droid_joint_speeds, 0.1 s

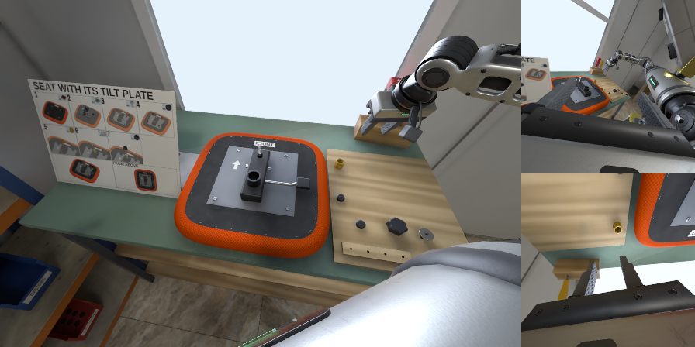R joints 56 94 -62 118 71 -69 50, 396 -454 193, 36 -16 -92, 36 93 -2, 42. L joints 1 44 48 122 -41 92 -24, 276 279 416, 21 -98 -7, -96 -22 17, 110. Torso joints 469. Base. Head -21 50. Camera 112 -28 518, 60 -23 -77, -36 -93 0

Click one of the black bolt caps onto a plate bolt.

[-0.28, 0.12, -0.32, 0.60, -0.51, 0.38, 0.49, 0.62, 0.00, 0.00, 0.00, 0.00, 0.00, 0.00, 0.00, 0.00, 0.000, 0.000, 0.000, 0.00, 0.00, 0.00]
